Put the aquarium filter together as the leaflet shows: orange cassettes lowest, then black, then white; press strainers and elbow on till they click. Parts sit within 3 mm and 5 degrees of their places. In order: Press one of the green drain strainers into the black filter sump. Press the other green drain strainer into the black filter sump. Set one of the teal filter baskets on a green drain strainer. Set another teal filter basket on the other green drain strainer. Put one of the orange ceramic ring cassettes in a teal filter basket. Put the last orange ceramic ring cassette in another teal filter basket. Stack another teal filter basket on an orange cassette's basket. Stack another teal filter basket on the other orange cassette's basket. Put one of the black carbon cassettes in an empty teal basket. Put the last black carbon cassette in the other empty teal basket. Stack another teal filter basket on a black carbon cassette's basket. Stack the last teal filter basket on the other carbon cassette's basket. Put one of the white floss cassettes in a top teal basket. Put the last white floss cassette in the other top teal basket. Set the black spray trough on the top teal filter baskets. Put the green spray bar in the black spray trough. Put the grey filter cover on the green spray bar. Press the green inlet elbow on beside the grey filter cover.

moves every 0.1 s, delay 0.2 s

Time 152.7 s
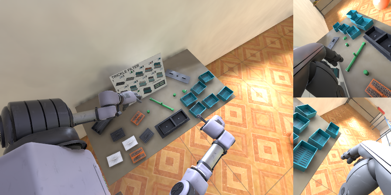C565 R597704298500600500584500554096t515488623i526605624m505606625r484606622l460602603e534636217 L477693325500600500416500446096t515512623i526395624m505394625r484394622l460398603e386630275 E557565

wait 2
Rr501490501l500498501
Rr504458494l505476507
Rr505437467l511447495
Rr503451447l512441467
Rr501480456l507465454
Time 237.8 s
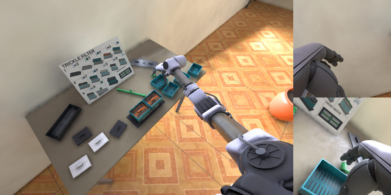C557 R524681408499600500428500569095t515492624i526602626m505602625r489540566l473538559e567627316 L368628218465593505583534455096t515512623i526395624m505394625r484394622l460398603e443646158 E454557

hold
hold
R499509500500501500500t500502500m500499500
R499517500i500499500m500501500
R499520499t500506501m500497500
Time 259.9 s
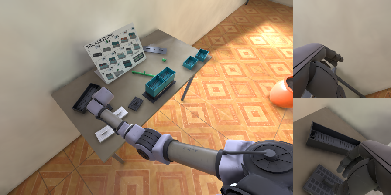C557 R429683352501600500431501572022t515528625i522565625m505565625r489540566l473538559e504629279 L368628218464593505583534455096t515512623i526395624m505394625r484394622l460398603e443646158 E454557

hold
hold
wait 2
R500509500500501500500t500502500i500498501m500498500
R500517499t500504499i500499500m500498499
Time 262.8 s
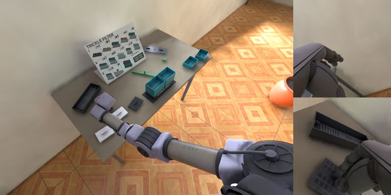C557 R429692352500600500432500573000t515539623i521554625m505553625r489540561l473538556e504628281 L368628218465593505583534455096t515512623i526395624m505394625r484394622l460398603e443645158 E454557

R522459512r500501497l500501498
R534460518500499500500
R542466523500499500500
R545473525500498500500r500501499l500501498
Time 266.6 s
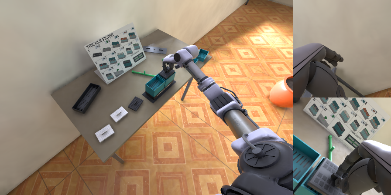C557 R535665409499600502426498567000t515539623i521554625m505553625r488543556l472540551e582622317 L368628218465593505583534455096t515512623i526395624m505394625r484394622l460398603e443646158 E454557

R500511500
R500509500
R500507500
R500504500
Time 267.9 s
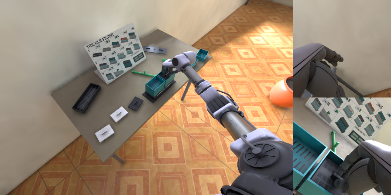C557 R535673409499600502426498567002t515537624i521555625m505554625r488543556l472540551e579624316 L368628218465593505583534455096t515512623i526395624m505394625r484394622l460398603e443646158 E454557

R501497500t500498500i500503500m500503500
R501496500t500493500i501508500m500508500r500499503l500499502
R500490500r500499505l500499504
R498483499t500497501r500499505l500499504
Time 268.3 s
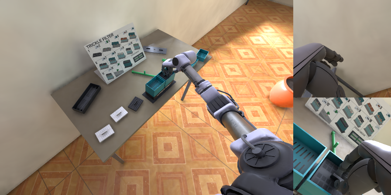C557 R535672409499600502426498567007t515535623i521558625m505557625r488543556l472540551e580624316 L368628218465593505583534455096t515512623i526395624m505394625r484394622l460398603e443646158 E454557

R492476494i500501500r500499506l500499505
R484474486500499500500r500499505l500499504
R472481475500497500500r500499504l500499504
R462489466499496499500
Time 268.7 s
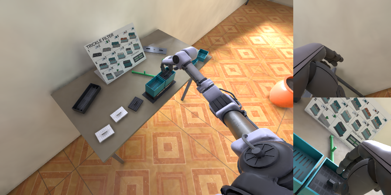C557 R533664407499600502425498567018t515530625i522564625m505563625r489541563l473539557e582623316 L368628218465593505583534455096t515512623i526395624m505394625r484394622l460398603e443645158 E454557

R455495462499495500500
R456499463499495500500
R456501463499495500500
R456503462499496500500
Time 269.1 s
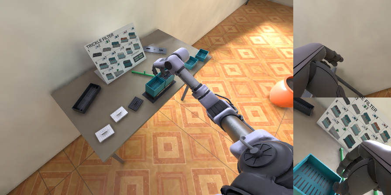C557 R517660393499600502422498562018t515531625i522563625m505563625r489540566l473538560e580628312 L368628218464593505583534455096t515512623i526395624m505394625r484394622l460398603e443646158 E454557

R455506462499496500500
R457510464499495500500
R459516465499495499500
R461523467499495499500
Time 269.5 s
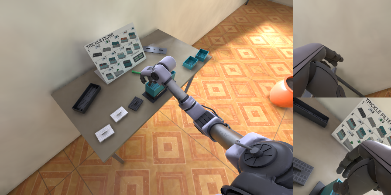C557 R499662378500600501418499557018t515531625i522563625m505563625r489540566l473538560e567638304 L368628218464593505583534455096t515512623i526395624m505394625r484394622l460398603e443646158 E454557

R468531473500496500500
R479535482500497500500
R489535489500497500500
R494529495
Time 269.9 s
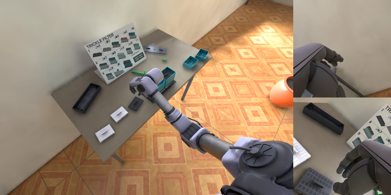C557 R484672365500600501415500552018t515531625i522563625m505563625r489540566l473538560e552646293 L368627218464593505583534455096t515512623i526395624m505394625r484394622l460398603e443646158 E454557

R498522499500499500500
R500515500
R501507500
hold
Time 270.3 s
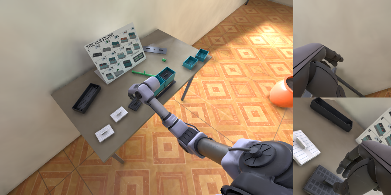C557 R482682363500600500413500550018t515531625i522563625m505563625r489540566l473538560e549648288 L368628218465593505583534455096t515512623i526395624m505394625r484394622l460398603e443646158 E454557

hold
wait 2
R499508501500499500500
R499516501
R499519500
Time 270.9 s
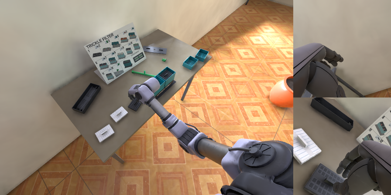C557 R482684363500600500413500550018t515531625i522563625m505563625r489540566l473538560e549648287 L368628218465593505583534455096t515512623i526395624m505394625r484394622l460398603e443646158 E454557

R500518500
R500514500
R500509500
R500504500
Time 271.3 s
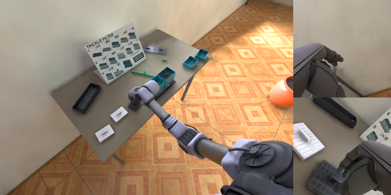C557 R482691363500600500413500549018t515531625i522563625m505563625r489540566l473538560e549648287 L368628218465593505583534455096t515512623i526395624m505394625r484394622l460398603e443646158 E454557

hold
hold
Rt500504500i500496500m500497500
Rt500506500i500495500m500495500
Ri500495500m500495500
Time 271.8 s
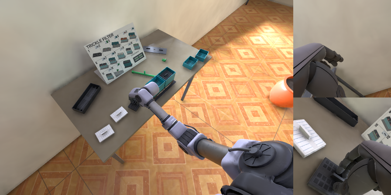C557 R482693363500600500413500549017t515531625i522563625m505563625r489540566l473538560e548648286 L368628218465593505583534455096t515512623i526395624m505394625r484394622l460398603e443646158 E454557

Rt500506500i499495500m500495500
Rt500506500i499494500m500495500
Rt500506500i500499500m500500499
Rt500503499i500498499m500499499
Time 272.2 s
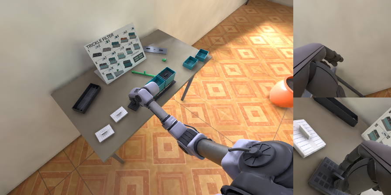C557 R481693364500600500413500549006t515536625i521557626m505558626r489540566l473538560e548648286 L368628218465593505583534455096t515512623i526395624m505394625r484394622l460398603e443646158 E454557

Rt502515494i499491497m500493497r500500499l500500499
Rt503527487i499484493m500486493r500500497l500500497
Rt505534481i498480490m500482490
R500497500i498481491m500483491r500500497l500500498
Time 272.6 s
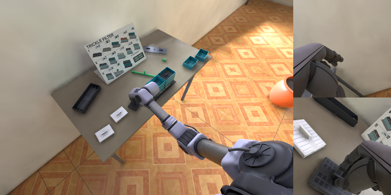C557 R481693363500600500413500549002t515540625i521556626m505557625r489540566l473538559e548648286 L368628218465593505583534455096t515512623i526395624m505394625r484394622l460398603e443646158 E454557

R500490500r500500497l500500498
R500479501i498481491l500500498
R501469501500501501500r500500497l500500498
R502460502500503501500
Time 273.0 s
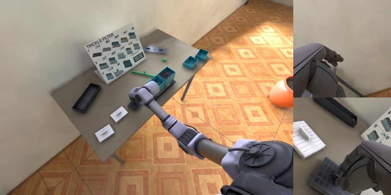C557 R482692363500600500413500549000t514541624i521555625m505555625r489540561l473538556e549648287 L368628218465593505583534455096t515512623i526395624m505394625r484394622l460398603e443645158 E454557

R505453503500504500500r500501497l500501498
R509450507500504500500
R515451512500505500500
R524457519500505500500i498480491r500501499l500501498
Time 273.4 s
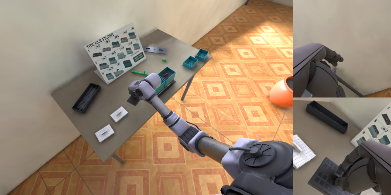C557 R483674364499600501415499553000t515541624i521555625m505555625r488541558l473539553e550647289 L368628218465593505583534455096t515512623i526395624m505394625r484394622l460398603e443645158 E454557

R532469524500504500500
R538480528500504501500
R541489529500504501500
R540496528500504501500
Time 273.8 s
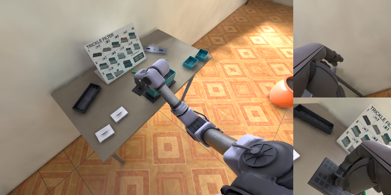C557 R494658373499600501419499558000t514541624i521555625m505555625r488542556l472540551e558642299 L368628218465593505583534455096t515512623i526395624m505394625r484394622l460398603e443645158 E454557

R536502526500504500500
R530506522500504500500
R522510516
R514511510500501500500
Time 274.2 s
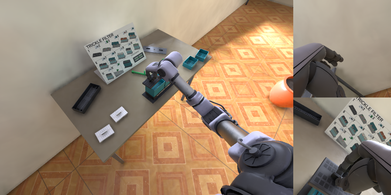C557 R510657384499600501422498563000t514541624i521555625m505555625r488542556l472540551e576634307 L368628218465593505583534455096t515512623i526395624m505394625r484394622l460398603e443645158 E454557

R508511505500501500500
R502508502
hold
hold
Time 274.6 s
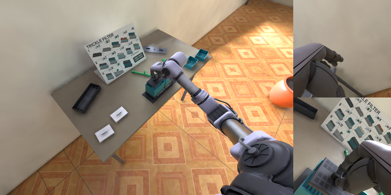C557 R515661388498600501424498564000t514541624i521555625m505555625r488542556l472540551e581632309 L368628218465593505583534455096t515512623i526395624m505394625r484394622l460398603e443645158 E454557

R500500500
hold
R500501499500501500500
R500502499500503500500
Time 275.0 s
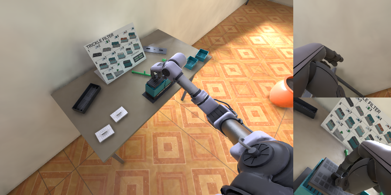C557 R515662388498600501424498564000t514541624i521555625m505555625r488542556l472540551e581632308 L368628218465593505583534455096t515512623i526395624m505394625r484394622l460398603e443645158 E454557

R500504499501503500500
R500504499501502500500
R501507499500501500500
R501513500
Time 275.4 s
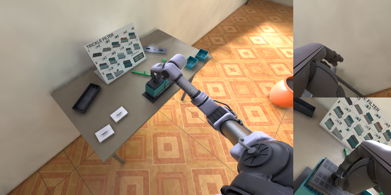C557 R515663388498600502426497567000t514541624i521555625m505555625r488542556l472540551e581633307 L368628218465593505583534455096t515512623i526395624m505394625r484394622l460398603e443646158 E454557

R500517500
R500517500
R500514500
R500510500
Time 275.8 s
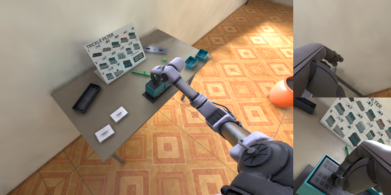C557 R515668387498600502426498567000t514541624i521555625m505555625r488542556l472540551e580635306 L368628218465593505583534455096t515512623i526395624m505394625r484394622l460398603e443645158 E454557

R500507500
R500505500
R500504500
hold
